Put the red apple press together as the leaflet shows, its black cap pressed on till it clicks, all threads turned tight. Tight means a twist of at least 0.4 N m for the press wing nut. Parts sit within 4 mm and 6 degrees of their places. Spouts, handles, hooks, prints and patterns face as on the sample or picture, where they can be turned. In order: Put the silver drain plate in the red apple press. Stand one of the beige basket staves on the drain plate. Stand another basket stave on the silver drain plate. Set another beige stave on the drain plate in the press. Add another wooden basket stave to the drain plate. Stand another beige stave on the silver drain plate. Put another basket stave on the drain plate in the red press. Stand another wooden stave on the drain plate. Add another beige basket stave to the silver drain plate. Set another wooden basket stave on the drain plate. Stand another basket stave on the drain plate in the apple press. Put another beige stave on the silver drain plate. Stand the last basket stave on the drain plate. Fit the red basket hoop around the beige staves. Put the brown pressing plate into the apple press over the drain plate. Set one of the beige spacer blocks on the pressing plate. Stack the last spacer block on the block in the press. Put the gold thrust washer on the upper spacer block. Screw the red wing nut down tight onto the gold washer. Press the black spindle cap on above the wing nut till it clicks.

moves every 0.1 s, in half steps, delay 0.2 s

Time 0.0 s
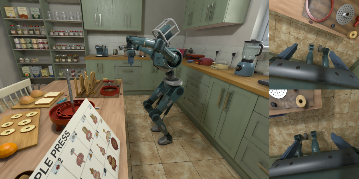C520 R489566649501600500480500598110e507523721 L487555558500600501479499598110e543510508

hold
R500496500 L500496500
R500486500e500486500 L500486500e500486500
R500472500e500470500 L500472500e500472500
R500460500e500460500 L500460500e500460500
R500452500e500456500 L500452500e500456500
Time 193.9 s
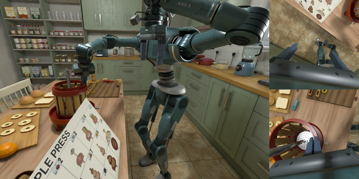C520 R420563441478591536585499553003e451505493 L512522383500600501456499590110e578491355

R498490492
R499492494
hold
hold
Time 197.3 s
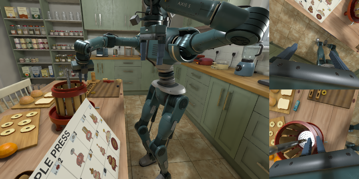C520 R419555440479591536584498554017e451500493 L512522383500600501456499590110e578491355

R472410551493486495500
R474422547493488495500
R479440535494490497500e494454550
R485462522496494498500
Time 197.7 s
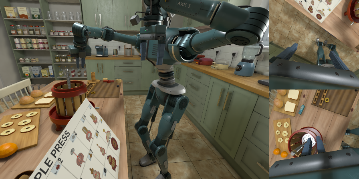C520 R413537450479594528579499561017e446490507 L512522383500600501456499590110e578491355

R492478514497496499500
R497492506499498498500
hold
hold
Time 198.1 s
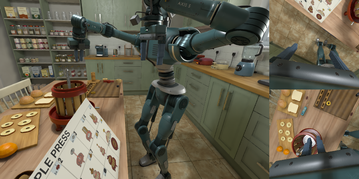C520 R411531454479595525577500564017e446485512 L512522383500600501456499590110e578491355

hold
hold
R500500500 B500500501
B501503510
B503507524
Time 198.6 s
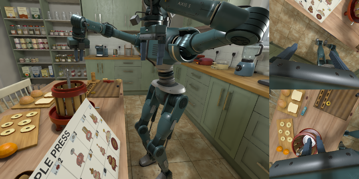C520 R411531454479595525577500564017e446485511 L512522383500600501456499590110e578491355

B505511540
B506514553
B506517563
B507519568
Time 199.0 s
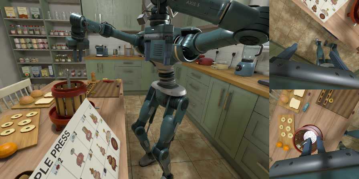C520 R415531438477595523571500570017e444485495 L521522376500600500449500586110e592491354

B507519571
B507518568
B506517562
B506514551
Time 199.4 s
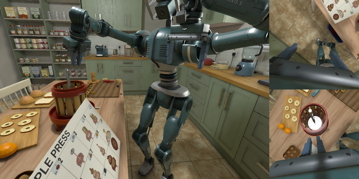C520 R429531402473595518555500583017e446485464 L545522363499600500432499574110e620491356

B504510538
B502506522
hold
hold
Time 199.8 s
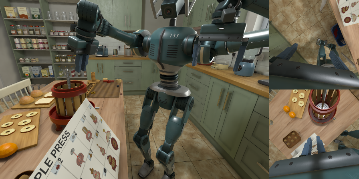C520 R443531380471594514543500590017e450485446 L564522357499600501423499563110e636491360

hold
hold
hold
hold
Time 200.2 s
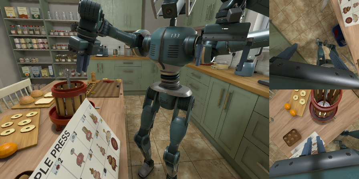C520 R443531380471595514543500590017e450485446 L564522358499600500422499563110e636491360

hold
R482512513500496496514
R462524529501490490500
R438538545503482485500
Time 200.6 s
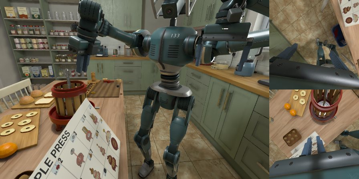C520 R443531380471595514542500591017e449486447 L564522358499600500422499563110e636491360

R424546556502478480500
R416554566501476478500
R410556569501474478500
R410556569501474478500
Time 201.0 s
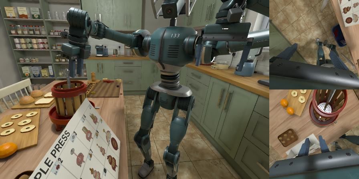C520 R429540390481598512529494595031e438492461 L564522358499600500422499563110e636491360

R411554566503476477500
R423550559503478482500
R439544547501482486500
R463534528502488492500
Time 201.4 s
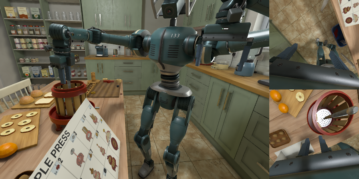C520 R410552404496599510510490599031e432499472 L564522358499600500422499563110e636491360

R482524513
R495512503500498500500
hold
hold
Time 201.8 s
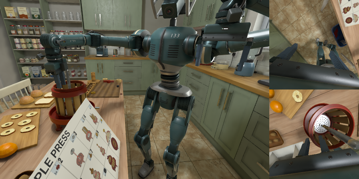C520 R403559409500599511502489599031e431502473 L564522358499600500422499563110e636491360

hold
hold
R501514497
R501530497
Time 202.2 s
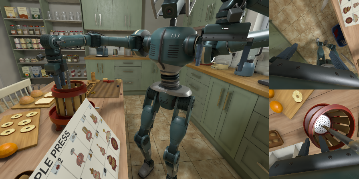C520 R403559410500599510502490599031e431502474 L564522358499600500422499563110e636491360

R500540500
R500538500
R500530500
R501522497500500500495
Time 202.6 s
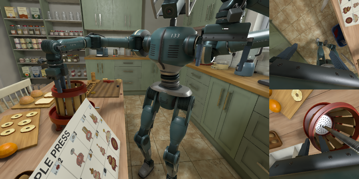C520 R403566409500599511502489599031e431506473 L564522358499600500422499563110e636491360

R500512496
R500504496500500500493
R501498495
R501498495
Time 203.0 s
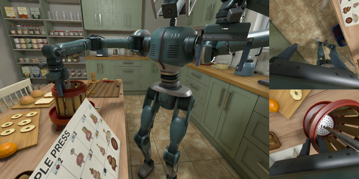C520 R403569409500599511502489599020e432507472 L564522358499600500422499563110e636491360

hold
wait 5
R498500501
hold
hold
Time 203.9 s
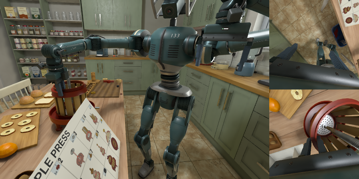C520 R403569408500599511502489599020e432507471 L564522358499600500422499563110e636491360

hold
R502500503500500500507
R501498506
R499478503
R500458500
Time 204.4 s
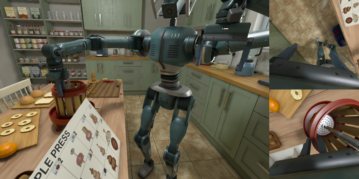C520 R403569409500599511502489599027e432507472 L564522358499600500422499563110e636491360

R499444498
R489440502498502501500
R452454505490506506500
R416472514484512512500
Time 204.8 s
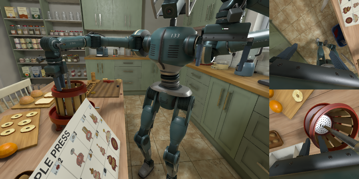C520 R402558409500600510503490599027e432502473 L564522358499600500422499563110e636491360

R419482547487516517500
R446484578493518520500
R485486590498516517500
R511490582502512511500
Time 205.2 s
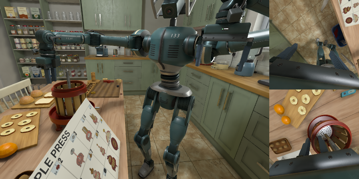C520 R387553418489599502514500599027e429500483 L564522358499600500422499563110e636491360

R517494557501506506500e498488564
R512498532502504503500e502492538
R505500513
hold
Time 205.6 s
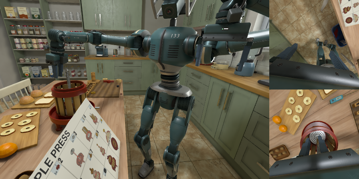C520 R389551431483598503520500598027e428499498 L564522358499600500422499563110e636491360

hold
hold
B500499499
B498496491
B494491477
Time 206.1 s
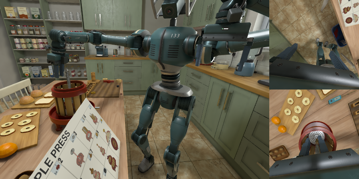C520 R389551432483598504520500598027e428499499 L564522358499600500422499563110e636491360

B490484462
B487478448
B484474437
B482472431
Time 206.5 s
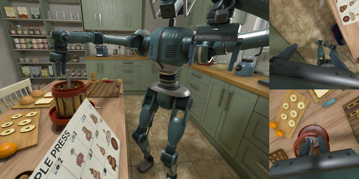C520 R385551451483598506528499596027e430499519 L553522363499600501428499569110e622491359

B481471429
B482472432
B484475437
B487479447
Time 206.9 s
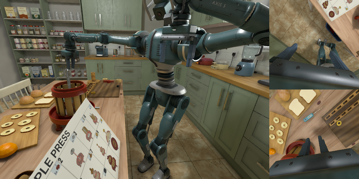C520 R380551501485598509547500588027e439499558 L527522380500600501444499583110e593491363

R501498497500500500500 B490484460
B494490477
hold
hold
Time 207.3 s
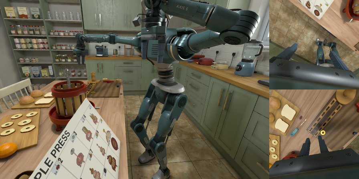C520 R384551536486599510560500580027e448499581 L512522395500600500456500590110e577491367

hold
hold
hold
hold
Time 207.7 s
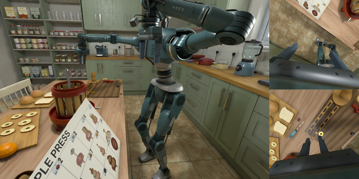C520 R384551536486598511560500580027e448499581 L511522395500600501456499590110e577491367

hold
R498510524504504502531
R496520553507510505500
R494532585512516509500
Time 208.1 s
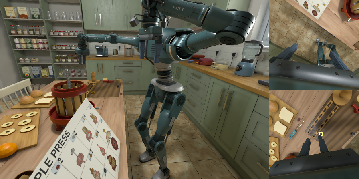C520 R384551537486598511560500580027e448499582 L511522395500600501456499590110e577491367

R493540606514518513500
R491544619517520513500
R489546624518522515500
R490546626518524515500
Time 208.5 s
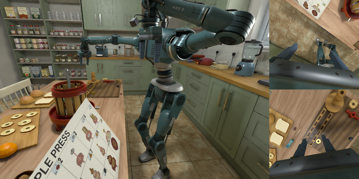C520 R382559557481596522570497572058e454503591 L511522395500600501457499590110e577491367

R493546627518524515500
R492546625518522515500
R490546626520522514500
R492546625519524512500
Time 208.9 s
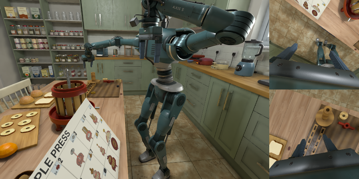C520 R380569584476589539581497558058e459507598 L511522395500600501457499590110e577491367

R492544621517522513500e505510504
R494542605514518513500e496510498
R496538584513514511500
R496532549509510507500
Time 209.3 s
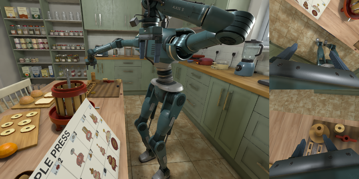C520 R379579611476580554590498543058e460509599 L511522395500600501457499590110e577491367

R499522522
R499512505
hold
hold
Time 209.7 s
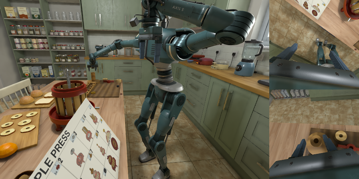C520 R378585620476577560593500537058e459512597 L511522395500600501457499590110e577491367

hold
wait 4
R501500497
hold
hold
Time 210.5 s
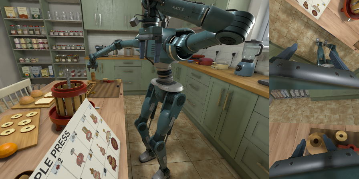C520 R378585620476577560593500537058e459512597 L511522395500600501457499590110e577491367

hold
R502518503
R504534507
R503540505
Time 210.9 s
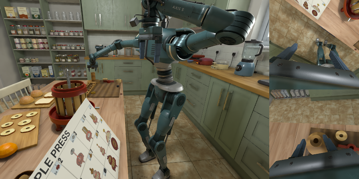C520 R378586620476577560593500537058e459512597 L511522395500600501457499590110e577491367

R501536502
R500524500
R502512499
hold
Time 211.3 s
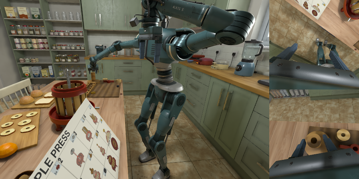C520 R378594621476576560593500537058e457515595 L511522395500600501457499590110e577491367

R500502500
hold
R500500500500500500460
R500500500500500500460
R500500500500500500460
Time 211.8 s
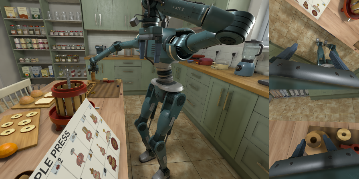C520 R378594621476576560593500537058e457515595 L511522395500600501457499590110e577491367

R500500500500500500460
R500500500500500500490
R500500500500500500490
R500500500500500500490
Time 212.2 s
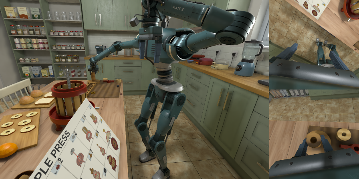C520 R378594621476576560593500537044e457515595 L511522395500600501457499590110e577491367

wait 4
R501472497
R502442492500498500500
R502416464501492502500
R506408427501482502500
R507416394501474502500
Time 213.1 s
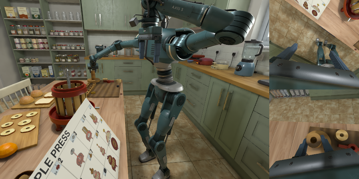C520 R379584618475577559592499540044e460511599 L511522396500600500457499590110e577491367

R512430377501470502500
R512438370498468501500
R511440368498466501500
R513440367501466502500e487482486
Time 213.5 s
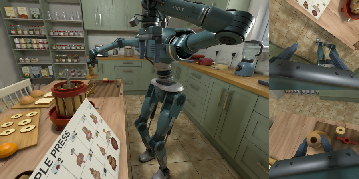C520 R382568590462577551580500561044e464507603 L511522395500600500456499590110e577491367

R513438367501466502500e481480479
R513438367500466500500e476480475
R513440367500464500500e474482471
R513438367499464503500e469478463
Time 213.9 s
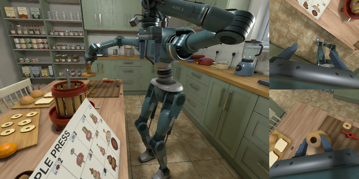C520 R385555562450577540562499579044e460503599 L511522395500600501457499590110e577491367

R514440369499464503500e469474458
R516442368501464502500
R516440368501464502500
R515440371500466500500
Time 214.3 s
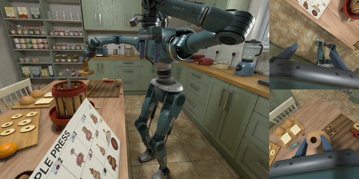C520 R387544537442577527541500591044e453498590 L511522395500600500457499590110e577491367

R517440370500466500500
R517440370501464502500
R515440371499466503500
R515440371499466503500
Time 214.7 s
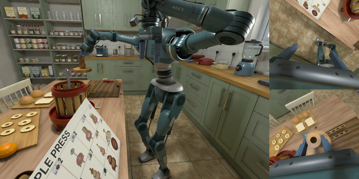C520 R391532509437577511516499599044e447492575 L511522395500600500457499590110e577491367

R518440372501466502500
R519440371501466502500e490464416
R518440369498468501500e496466414
R518440372498468501500e500472409
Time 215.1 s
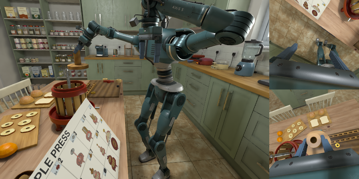C520 R394520481436577495491499600044e443486557 L511522395500600500457500590110e577491367

R517442370499468503500e506476406
R518450369499468503500
R519460366499466503500
R519478378501468502500
